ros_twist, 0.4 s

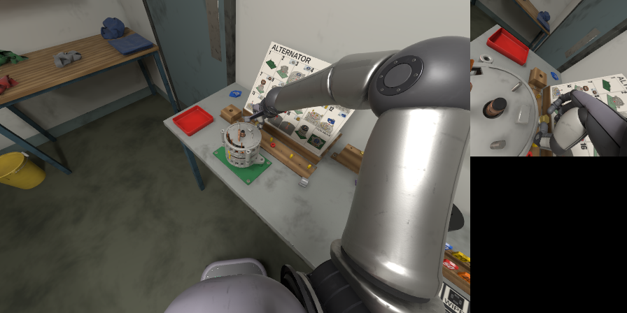R 595 -139 154, 1 -1 -100, 99 11 1, 10, tips 14 23 90, 14 55 92, 5 37 58, -9 33 53. Base. Head -6 54. Camera 124 -8 612, 58 -6 -81, -10 -100 0

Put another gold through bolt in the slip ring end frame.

twist: {linear: {x: -0.117, y: -0.141, z: 0.027}, angular: {x: 0.00, y: 0.00, z: 0.00}}
gripper: {position: 0.012}
thumb: {thumb_x: 0.001, thumb_y: -0.005, thumb_z: 0.000}
index: {index_x: -0.001, index_y: 0.002, index_z: 0.000}
middle: {middle_x: 0.000, middle_y: -0.001, middle_z: 0.004}
ring: {ring_x: 0.000, ring_y: 0.001, ring_z: 0.003}
cmd_vel: {linear: {x: 0.000, y: 0.000}, angular: {z: 0.000}}
head: {pan: 0.00, tilt: 0.00}
